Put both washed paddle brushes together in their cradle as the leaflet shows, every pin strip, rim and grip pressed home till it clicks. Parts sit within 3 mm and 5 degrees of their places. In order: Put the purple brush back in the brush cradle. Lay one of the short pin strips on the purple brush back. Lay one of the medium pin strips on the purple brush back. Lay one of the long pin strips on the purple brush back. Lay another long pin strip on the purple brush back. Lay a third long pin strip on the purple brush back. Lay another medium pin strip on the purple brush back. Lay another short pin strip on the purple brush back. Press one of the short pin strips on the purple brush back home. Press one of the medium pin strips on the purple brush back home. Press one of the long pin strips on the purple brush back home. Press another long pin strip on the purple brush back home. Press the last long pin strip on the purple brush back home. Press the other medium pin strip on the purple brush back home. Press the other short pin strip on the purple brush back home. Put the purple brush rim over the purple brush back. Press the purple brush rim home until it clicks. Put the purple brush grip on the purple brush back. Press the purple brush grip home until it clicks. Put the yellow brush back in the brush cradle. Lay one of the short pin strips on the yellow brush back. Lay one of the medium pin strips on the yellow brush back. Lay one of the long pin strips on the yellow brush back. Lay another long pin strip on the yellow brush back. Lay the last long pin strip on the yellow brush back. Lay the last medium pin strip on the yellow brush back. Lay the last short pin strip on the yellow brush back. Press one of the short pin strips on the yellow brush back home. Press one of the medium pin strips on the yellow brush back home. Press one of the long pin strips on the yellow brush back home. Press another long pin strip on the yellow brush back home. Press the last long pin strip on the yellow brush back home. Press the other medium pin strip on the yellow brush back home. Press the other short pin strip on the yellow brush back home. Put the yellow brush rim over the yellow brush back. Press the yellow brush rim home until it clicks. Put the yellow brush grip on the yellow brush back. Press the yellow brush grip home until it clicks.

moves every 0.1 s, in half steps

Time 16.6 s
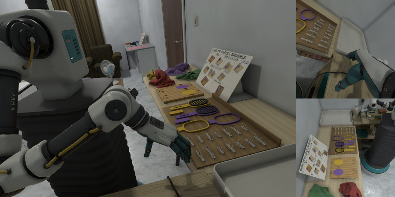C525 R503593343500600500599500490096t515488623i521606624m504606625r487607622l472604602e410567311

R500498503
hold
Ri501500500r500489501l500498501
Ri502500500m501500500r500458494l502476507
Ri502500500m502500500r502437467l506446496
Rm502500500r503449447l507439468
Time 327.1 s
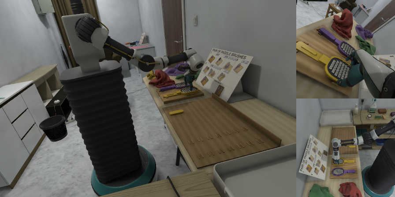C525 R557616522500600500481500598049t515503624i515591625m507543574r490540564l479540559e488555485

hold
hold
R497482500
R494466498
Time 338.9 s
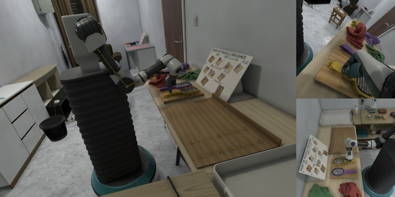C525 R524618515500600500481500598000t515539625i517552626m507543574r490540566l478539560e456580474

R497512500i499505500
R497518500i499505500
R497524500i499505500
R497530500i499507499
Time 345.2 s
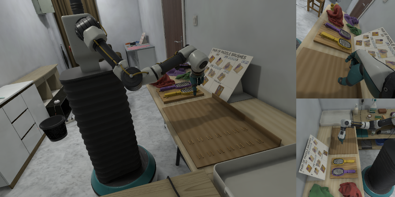C525 R553600465500600500516500599039t515509625i515584626m506543574r490540566l479539560e474560431

hold
hold
hold
hold
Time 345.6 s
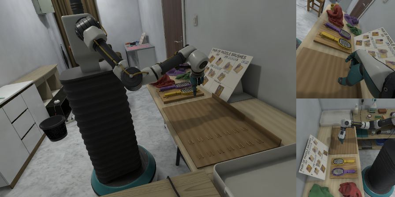C525 R553600465500600500516500599039t515509625i515584626m506543574r490540566l479539560e474560431

hold
hold
hold
hold
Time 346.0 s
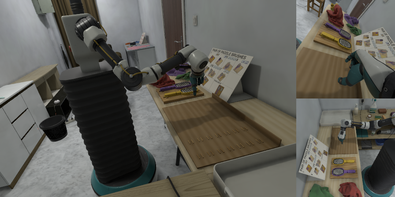C525 R553600465500600500516500599039t515509625i515584626m506543574r490540566l479539560e474560431

done
